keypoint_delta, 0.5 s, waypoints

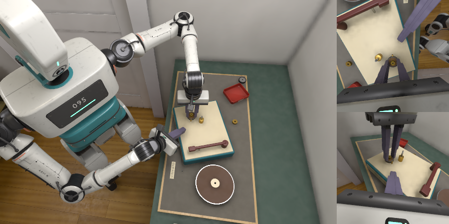R 16 875 409, 56 58 58, 72 -1 -69, 0. L 63 865 491, 0 100 0, -100 0 4, 27. Base. Camera 963, -5 86 50, 100 6 0

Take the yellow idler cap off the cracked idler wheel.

R501513499494507496494508496 L501494500527499500473499502 B500500500
